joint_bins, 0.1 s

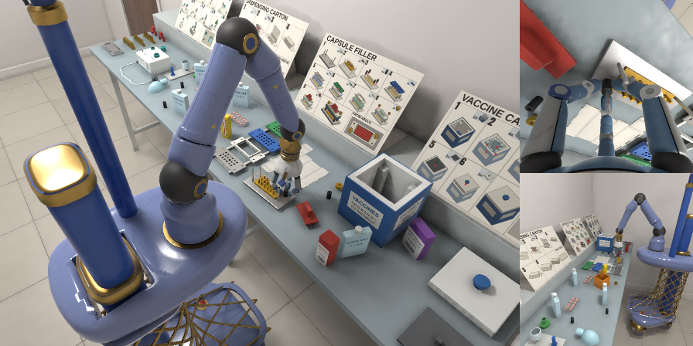R joints -19 34 -18 127 25 24 -114, 413 16 43, -3 -1 -100, -8 100 0, 20, tips 0 -18 146, 15 9 146, -16 9 146. Torso joints 561. Base. Camera -159 -570 906, 44 57 -69, 79 -62 0

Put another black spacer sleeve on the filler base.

124 120 123 129 123 135 132 47 128 124 128 131 130 128 125 130 128 128 128 128 128
